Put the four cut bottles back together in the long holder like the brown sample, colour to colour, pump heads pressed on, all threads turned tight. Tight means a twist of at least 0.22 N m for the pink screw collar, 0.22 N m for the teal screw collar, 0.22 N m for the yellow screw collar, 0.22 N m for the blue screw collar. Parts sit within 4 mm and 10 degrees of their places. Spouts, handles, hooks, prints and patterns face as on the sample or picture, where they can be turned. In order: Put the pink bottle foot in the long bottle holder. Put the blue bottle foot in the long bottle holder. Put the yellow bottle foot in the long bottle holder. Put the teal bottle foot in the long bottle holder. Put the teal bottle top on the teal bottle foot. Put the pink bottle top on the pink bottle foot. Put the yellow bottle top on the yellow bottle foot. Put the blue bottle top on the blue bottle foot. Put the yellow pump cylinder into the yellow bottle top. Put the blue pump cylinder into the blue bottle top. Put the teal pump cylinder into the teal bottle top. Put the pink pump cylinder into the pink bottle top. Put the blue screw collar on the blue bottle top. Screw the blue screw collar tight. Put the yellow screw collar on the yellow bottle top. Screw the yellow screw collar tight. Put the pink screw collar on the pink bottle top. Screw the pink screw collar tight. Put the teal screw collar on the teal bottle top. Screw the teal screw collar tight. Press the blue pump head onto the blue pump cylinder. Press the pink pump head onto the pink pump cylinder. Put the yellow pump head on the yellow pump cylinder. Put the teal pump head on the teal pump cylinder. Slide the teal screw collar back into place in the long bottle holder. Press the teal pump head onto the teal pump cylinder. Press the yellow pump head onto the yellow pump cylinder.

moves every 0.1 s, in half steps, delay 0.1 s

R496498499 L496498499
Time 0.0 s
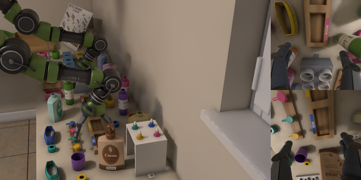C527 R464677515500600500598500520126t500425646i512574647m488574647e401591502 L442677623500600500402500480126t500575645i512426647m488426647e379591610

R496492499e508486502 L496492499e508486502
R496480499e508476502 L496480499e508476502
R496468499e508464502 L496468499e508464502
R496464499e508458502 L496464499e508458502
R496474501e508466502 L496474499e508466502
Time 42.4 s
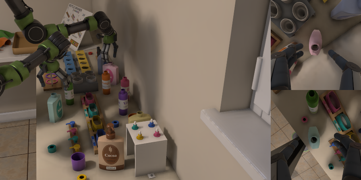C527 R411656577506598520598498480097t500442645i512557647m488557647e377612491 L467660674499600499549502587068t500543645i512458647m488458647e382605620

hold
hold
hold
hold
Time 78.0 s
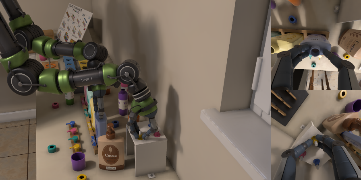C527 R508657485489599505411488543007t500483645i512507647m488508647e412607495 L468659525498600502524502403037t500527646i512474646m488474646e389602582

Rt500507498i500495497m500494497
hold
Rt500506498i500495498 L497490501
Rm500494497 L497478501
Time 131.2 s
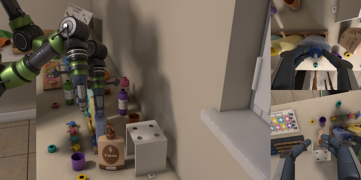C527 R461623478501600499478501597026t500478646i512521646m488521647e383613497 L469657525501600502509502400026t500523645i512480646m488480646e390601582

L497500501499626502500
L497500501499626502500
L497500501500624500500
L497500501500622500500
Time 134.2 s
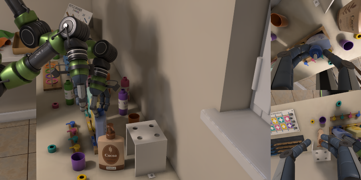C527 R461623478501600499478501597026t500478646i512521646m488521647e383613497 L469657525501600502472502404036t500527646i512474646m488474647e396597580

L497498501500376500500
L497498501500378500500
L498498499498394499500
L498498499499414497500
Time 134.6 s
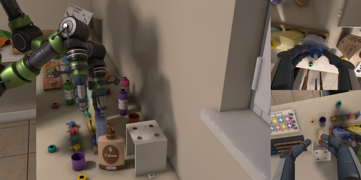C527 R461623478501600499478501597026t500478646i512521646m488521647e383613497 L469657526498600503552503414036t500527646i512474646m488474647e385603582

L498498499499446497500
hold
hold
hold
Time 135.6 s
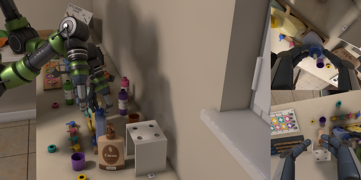C527 R461623478501600499478501597026t500478646i512521646m488521647e383613497 L469657525499600501575502434036t500527646i512474646m488474647e383604582

hold
Lt500496500i500504500m500505500
Lt500495500
Lt500495500i500504500m500505500
Lt500495500i500504500m500505500
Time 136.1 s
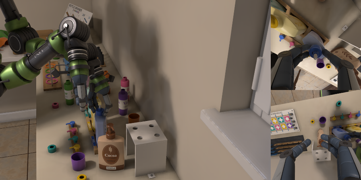C527 R461623478501600499478501597026t500478646i512521646m488521647e383613497 L469657525499600501575502434030t500524646i512477646m488477647e383604582

Lt500500499i500505500m500501500
Lt500496499i500502500m500503499
Lt500491497i500504498m500506498
Lt500487496i500507497m500508497
Lt500489496m500508497
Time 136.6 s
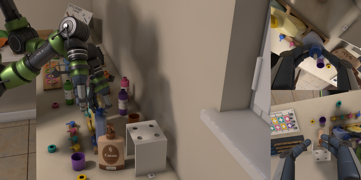C527 R461623478501600499478501597026t500478646i512521646m488521647e383613497 L469658525499600501575502434026t500521645i512478646m488479647e383604582

Li500508498m500509497
L497498501500504500500t500490497
L497498501500522500500
L497498501500548500500
L497498501500580500500
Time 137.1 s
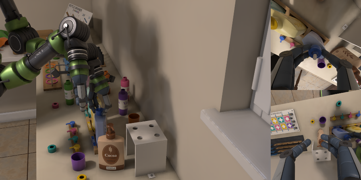C527 R461623478501600499478501597026t500478646i512521646m488521647e383613497 L469658525499600502571502430026t500521645i512478646m488479646e383604582

L497498501500604500500
L497498501499618502500
L497498501499624502500
L497498501498626499500
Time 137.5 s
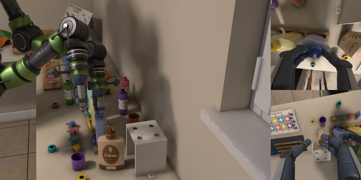C527 R461623478501600499478501597026t500478646i512521646m488521647e383613497 L468658525499600503510503401026t500521645i512478646m488479646e390601582

L497498501498628499500
L497498501498628499500
L497498501499626502500
L497498501499626502500
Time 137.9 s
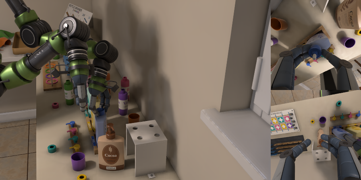C527 R461623478501600499478501597026t500478646i512521646m488521647e383613497 L469658525502600502439503421026t500521645i512478646m488479646e401593577

L497498501499622502500
L497498501499608502500
L495498502499586502500
L495496502500552500500
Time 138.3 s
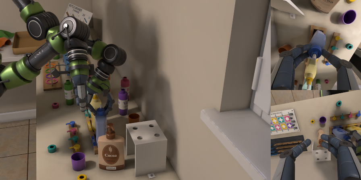C527 R461623477501600499478501597026t500478646i512521646m488521647e383613497 L469658525502600500404502474026t500521645i512478646m488479646e410583570

L495496502500526500500
hold
L497498501
hold
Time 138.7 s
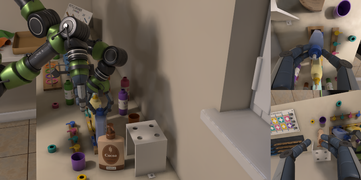C527 R461623478501600499478501597026t500478646i512521646m488521647e383613497 L468658526502600500401502485026t500521645i512478646m488479646e411581569

hold
Lt500493498i500507498m500507498
Lt500498499i500502499m500502499
Lt500501500i500499500m500499500
Lt500502500i500498500m500498500
Lt500503500i500497500m500497500
Li500497500m500497500
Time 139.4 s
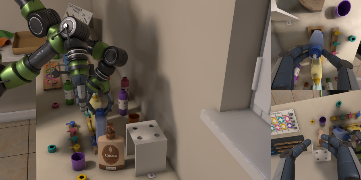C527 R461623478501600499478501597026t500478646i512521646m488521647e383613497 L468658525502600500401502485031t500524645i512476646m488477647e411581569

Li500498500
hold
L497498501500496500500t500501500m500499500
L497498501500476500500t500502500m500499500
L497498501501452498500
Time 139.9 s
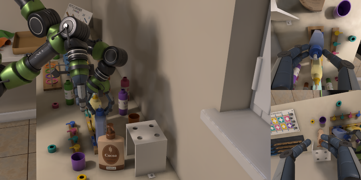C527 R461623478501600499478501597026t500478646i512521646m488521647e383613497 L468658525501600500401502484034t500526645i512474646m488474647e411581569

L497500503501420498500
L495500502501396498500
L496498500498382499500
L496498500498376499500
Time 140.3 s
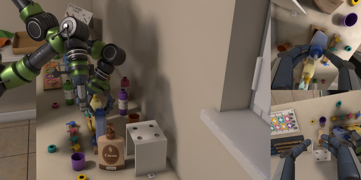C527 R461623478501600500478501597026t500478646i512521646m488521647e383613497 L469658525502600502415503448036t500527645i512474646m488474647e407587573

L497498501498374499500
L497498501498374499500
L497498501498374499500
L496498500498376499500
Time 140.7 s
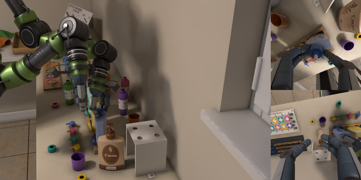C527 R461623478501600499478501597026t500478646i512521646m488521647e383613497 L469658525501600503472503404036t500527645i512474646m488474647e396597580

L496498500498374499500
L497498501498378499500
L498498499498394499500
L498498499499416497500
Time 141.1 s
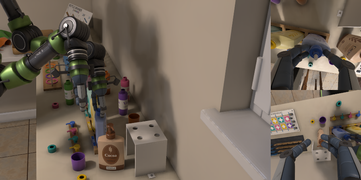C527 R461623478501600499478501597026t500478646i512521646m488521647e383613497 L469658526499600502544503410036t500527645i512474646m488474647e386603582

L498498499499448497500
L498498499501474498500
L497498501500492500500
hold
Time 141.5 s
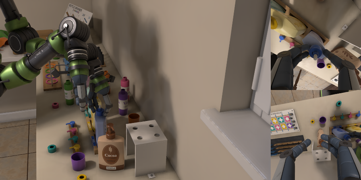C527 R461623477501600499478501597026t500478646i512521646m488521647e383613497 L469658525499600501575502434036t500527645i512474646m488474647e383604582

hold
Lt500497500i500504500m500504500
Lt500496500m500505500
Lt500496500i500504500m500505500
Lt500496500i500504500m500505500
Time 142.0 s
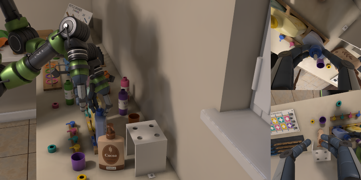C527 R461623478501600499478501597026t500478646i512521646m488521647e383613497 L469658525499600501575502434030t500525645i512477646m488477647e383604582

Lt500501500i500504500m500505500
Lt500499500i500501500m500502500
Lt500494499i500503499m500504499
Lt500489497i500505498m500506498
Lt500489496i500507498m500507497
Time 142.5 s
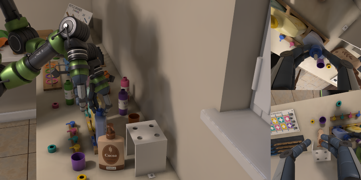C527 R461623478501600499478501597026t500478646i512521646m488521647e383613497 L469658525498600501575502434026t500523645i512479646m488480647e383604582

Lt500489497i500508498m500509497
L497498501500504500500i500509498
L497498501500522500500t500490497m500510497
L497498501500546500500
L497500503500580500500
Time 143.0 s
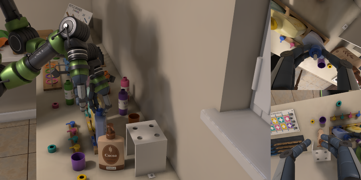C527 R461623478501600499478501597026t500478646i512521646m488521647e383613497 L469658525498600502568502426026t500522645i512479647m488480647e384604582

L497500503500604500500
L497500503500620500500
L497500501498624499500
L497500501497626501500
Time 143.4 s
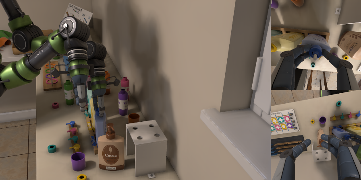C527 R461623478501600499478501597026t500478646i512521646m488521647e383613497 L469658526500600503510503400025t500522645i512480647m488480647e390601582

L497500501497626501500
L497500501499626502500
L497500501500626500500
L497498501500626500500
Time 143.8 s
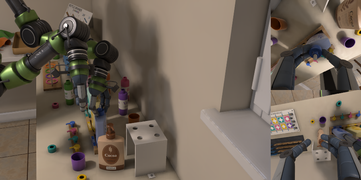C527 R461623478501600499478501597026t500478646i512521646m488521647e383613497 L469658525501600502447502415025t500522645i512480647m488480647e398595579

L496498500500624500500
L495498502499608502500
L495498502499586502500
L495498502499552502500
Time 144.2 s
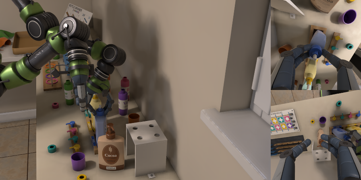C527 R461623477501600499478501597026t500478646i512521646m488521647e383613497 L468658526502600500404502474025t500522645i512480647m488480647e410583570

hold
L497498501
hold
hold
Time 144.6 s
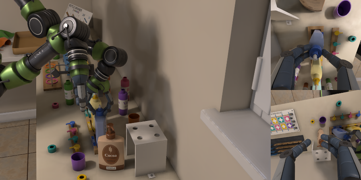C527 R461623478501600499478501597026t500478646i512521646m488521647e383613497 L468658526502600500401502484025t500522645i512480647m488480647e411582569

Lt500492498i500506498m500507498
Lt500497499i500502499m500502499
Lt500501500i500499500m500499500
Lt500502500i500498500m500498500
Lt500503500i500497500m500497500
Lt500503500i500496500m500496500
Li500497500m500497500
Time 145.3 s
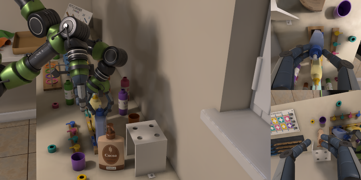C527 R461623478501600499478501597026t500478646i512521646m488521647e383613497 L468658525502600500401502484031t500525645i512477647m488477647e411581569

Li500497500m500497500
L497498503500498500500
L495498502500478500500i500499500m500499500
L496498500501452498500
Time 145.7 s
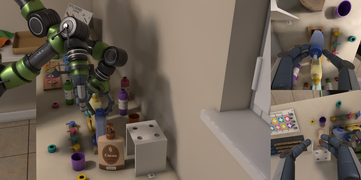C527 R461623478501600499478501597026t500478646i512521646m488521647e383613497 L468658525502600500402502481037t500527645i512473647m488473647e411582569

L496500500501420498500
L497500501500396500500
L497500501500382500500
L497498501498376499500
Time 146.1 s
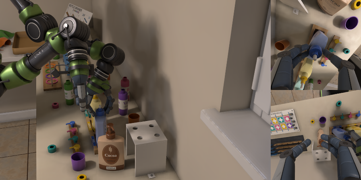C527 R461623478501600500478501597026t500478646i512521646m488521647e383613497 L469658525502600502426503433037t500527645i512473647m488473647e404590575

L498498499498374499500
L497498501498374499500
L497498501498374499500
L497498501498376499500
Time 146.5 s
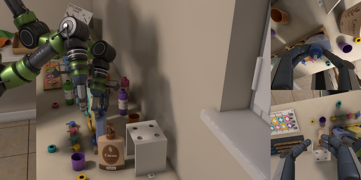C527 R461623478501600499478501597026t500478646i512521646m488521647e383613497 L469658525500600503491503400037t500527645i512473647m488473647e393599581

L497498501498376499500
L498498499500378500500
L498498499498394499500
L498498499499414497500
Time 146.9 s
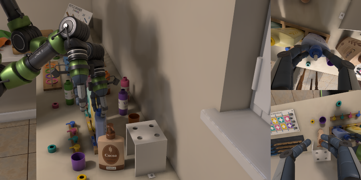C527 R461623478501600499478501597026t500478646i512521646m488521647e383613497 L469658525498600502558503419037t500527645i512473647m488473647e385603582

L498498499499446497500
hold
L497498501
hold
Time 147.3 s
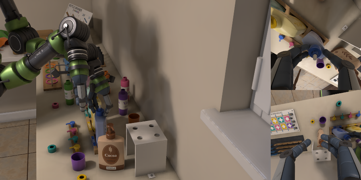C527 R461623478501600499478501597026t500478646i512521646m488521647e383613497 L469658525499600501576502434037t500527645i512473647m488473647e383604582

hold
Lt500495500i500505500m500505500
hold
Li500505500m500505500
Lt500495500i500505500m500506500
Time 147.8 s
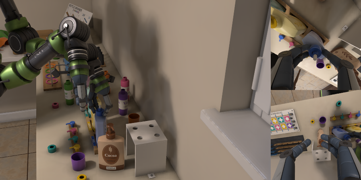C527 R461623478501600499478501597026t500478646i512521646m488521647e383613497 L469658525499600501575502434029t500523645i512477647m488477647e383604582

Lt500499500i500501500m500501500
Lt500487496i500510497m500510497
Lt500476488i500519492m500519492
Lt500468483i500526489m500526489
Lt500470484
Lm500526489
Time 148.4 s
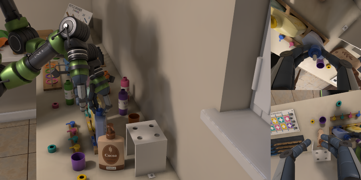C527 R461623478501600499478501597026t500478646i512521646m488521647e383613497 L469658525498600501575502434023t500520644i512479646m488479647e383604582

hold
Lt500472485
L497498501500510500500
L497500501500526500500
L497500501500550500500
L497502501500574500500
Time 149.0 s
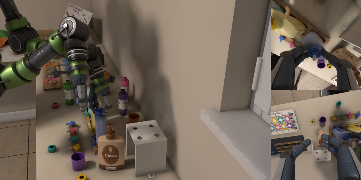C527 R461623478501600499478501597026t500478646i512521646m488521647e383613497 L469658525498600502570502428023t500519644i512479646m488479646e384604582

L497502501500590500500
L497502501498596499500
L496502500498598499500
L495502502498598499500
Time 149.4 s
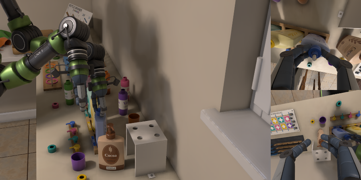C527 R461623478501600499478501597026t500478646i512521646m488521647e383613497 L469658525499600503532503405023t500519644i512479646m488479646e388602582

L495502502499600502500
L495502502499600502500
L497502503499600502500
L497502503499600502500
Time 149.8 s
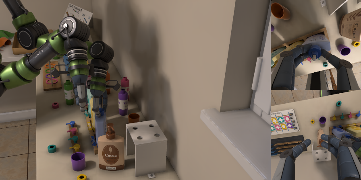C527 R461623478501600499478501597026t500478646i512521646m488521647e383613497 L468658525501600503468503405023t500520644i512479646m488479646e398596579

L497502503499598502500
L494500504500598500500
L494500504500592500500
L494500504500578500500
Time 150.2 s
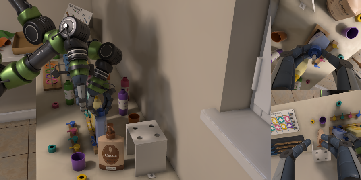C527 R461623478501600499478501597026t500478646i512521646m488521647e383613497 L468659525502600501421503439023t500520644i512479646m488479646e406589574

L495500502499554502500
L495500502499530502500
hold
hold
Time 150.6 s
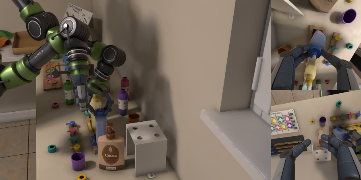C527 R461623477501600499478501597026t500478646i512521646m488521647e383613497 L468659525502600500406502465023t500520644i512479646m488479646e409585571

Lt500472487i500526489
hold
L497498501500506500500
L497496501500516500500
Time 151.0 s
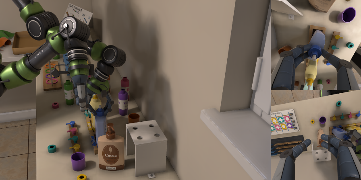C527 R461623478501600499478501597026t500478646i512521646m488521647e383613497 L468659525502600501406502466023t500520644i512479646m488479646e409585571

L497494501500526500500
L497496503500530500500
L497496503500526500500
hold
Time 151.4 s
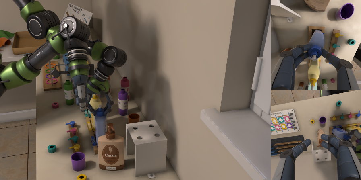C527 R461623478501600499478501597026t500478646i512521646m488521647e383613497 L468658526502600500403502477024t500520644i512479646m488479646e410583570

hold
hold
L497496501500504500500
hold
hold
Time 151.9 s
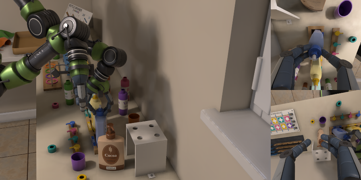C527 R461623478501600499478501597026t500478646i512521646m488521647e383613497 L468658526502600500402502483024t500520644i512479646m488480646e410582569

L496498500500496500500t500477490i500522491m500521491
L496498500500486500500t500482493i500518493m500517493
L497498503500472500500t500485495i500515495m500515495
L497498503500466500500t500487496i500513496m500513496
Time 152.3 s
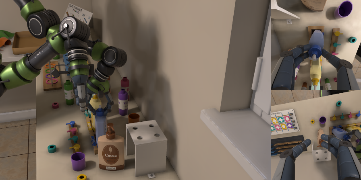C527 R461623477501600499478501597026t500478646i512521646m488521647e383613497 L468658525502600501402502478024t500521644i512479646m488480646e410583570

L497498503500466500500t500488496i500512496m500511496
L497498501500472500500t500489496i500511496m500510496
L497498501498482499500t500490497i500510497
Li500509497m500509497
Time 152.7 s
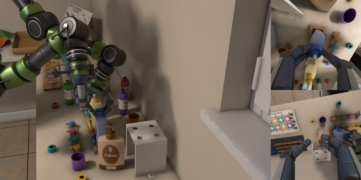C527 R461623478501600499478501597026t500478646i512521646m488521647e383613497 L468658526502600501408502460025t500522645i512479646m488480646e408586572

Lt500490497
L497498501500500500500i500508497m500508497
Lt500491498
Lm500508498
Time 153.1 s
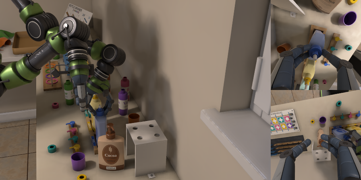C527 R461623478501600499478501597026t500478646i512521646m488521647e383613497 L468658525502600501409502458025t500522645i512479646m488480646e408586572

Lt500493498i500506498m500506498
Lt500497499i500502499m500502499
Lt500501500i500499500m500499500
Lt500502500i500498500m500498500
Lt500503500i500497500m500497500
